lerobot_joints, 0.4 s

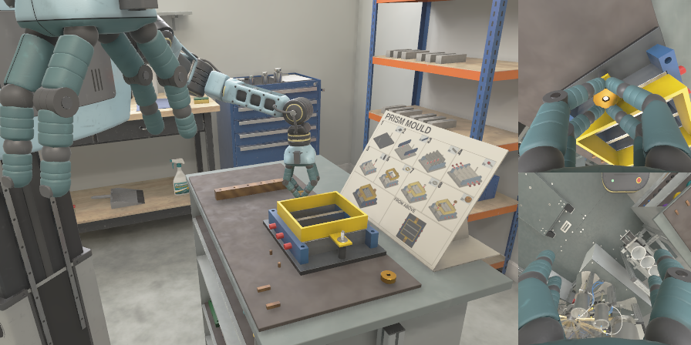R joints -43 132 60 104 -59 90 139, 426 -198 454, 0 0 -100, 0 100 0, 112, tips 19 -66 131, 19 66 131, -19 66 131, -19 -66 131. L joints -40 58 25 100 -113 72 6, 301 514 92, 8 -8 -99, 98 20 6, 0, tips 19 8 129, 19 -6 129, -19 -7 130, -19 9 131. Torso joints 887. Base. Camera 658 -402 539, -44 82 -37, 89 46 -3
{"right_j1.pos": -42.9, "right_j2.pos": 132.3, "right_j3.pos": 59.9, "right_j4.pos": 104.4, "right_j5.pos": -58.8, "right_j6.pos": 89.9, "right_j7.pos": 138.6, "right_grip.pos": 100, "right_thumb_x.pos": 18.6, "right_thumb_y.pos": -65.9, "right_thumb_z.pos": 131.2, "right_index_x.pos": 18.6, "right_index_y.pos": 65.7, "right_index_z.pos": 131.2, "right_middle_x.pos": -18.6, "right_middle_y.pos": 65.7, "right_middle_z.pos": 131.2, "right_ring_x.pos": -18.6, "right_ring_y.pos": -65.7, "right_ring_z.pos": 131.2, "left_j1.pos": -40.3, "left_j2.pos": 58.3, "left_j3.pos": 25.1, "left_j4.pos": 100.0, "left_j5.pos": -112.9, "left_j6.pos": 72.4, "left_j7.pos": 6.2, "left_grip.pos": 0, "left_thumb_x.pos": 19.1, "left_thumb_y.pos": 8.0, "left_thumb_z.pos": 129.2, "left_index_x.pos": 18.6, "left_index_y.pos": -6.1, "left_index_z.pos": 128.9, "left_middle_x.pos": -18.6, "left_middle_y.pos": -7.2, "left_middle_z.pos": 129.9, "left_ring_x.pos": -18.6, "left_ring_y.pos": 9.3, "left_ring_z.pos": 130.6, "t1.pos": 886.8, "forward.pos": 0.0, "left.pos": 0.0, "turn_left.pos": 0.0}

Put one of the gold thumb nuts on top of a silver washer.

{"right_j1.pos": -43.0, "right_j2.pos": 132.5, "right_j3.pos": 60.0, "right_j4.pos": 104.2, "right_j5.pos": -58.8, "right_j6.pos": 89.9, "right_j7.pos": 138.6, "right_grip.pos": 100, "right_thumb_x.pos": 18.6, "right_thumb_y.pos": -65.8, "right_thumb_z.pos": 131.2, "right_index_x.pos": 18.6, "right_index_y.pos": 65.7, "right_index_z.pos": 131.2, "right_middle_x.pos": -18.6, "right_middle_y.pos": 65.7, "right_middle_z.pos": 131.2, "right_ring_x.pos": -18.6, "right_ring_y.pos": -65.7, "right_ring_z.pos": 131.2, "left_j1.pos": -47.3, "left_j2.pos": 62.3, "left_j3.pos": 27.2, "left_j4.pos": 98.6, "left_j5.pos": -104.8, "left_j6.pos": 64.5, "left_j7.pos": -62.8, "left_grip.pos": 0, "left_thumb_x.pos": 18.1, "left_thumb_y.pos": 2.0, "left_thumb_z.pos": 127.1, "left_index_x.pos": 18.6, "left_index_y.pos": 4.1, "left_index_z.pos": 124.5, "left_middle_x.pos": -18.6, "left_middle_y.pos": 3.3, "left_middle_z.pos": 125.0, "left_ring_x.pos": -18.6, "left_ring_y.pos": -3.4, "left_ring_z.pos": 125.0, "t1.pos": 886.6, "forward.pos": 0.0, "left.pos": 0.0, "turn_left.pos": 0.0}
